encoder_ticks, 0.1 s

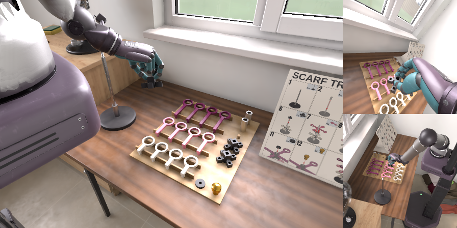R joints -76 54 -33 128 90 -25 7, 414 140 267, 26 -4 -96, 75 -62 23, 14, tips 16 32 124, 23 59 125, 6 63 125, -10 43 56, -22 42 51. Torso joints 892. Base. Camera 51 -325 563, 55 57 -61, 70 -71 -3
1181,2663,1674,3502,3075,1768,2123,14,16,32,124,23,59,125,6,63,125,-10,43,56,-22,42,51,892,0,0,2048

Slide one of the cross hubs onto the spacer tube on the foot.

1198,2552,1698,3549,2670,1749,2310,0,16,43,120,23,55,123,5,55,122,-11,43,55,-22,42,51,892,0,0,2048
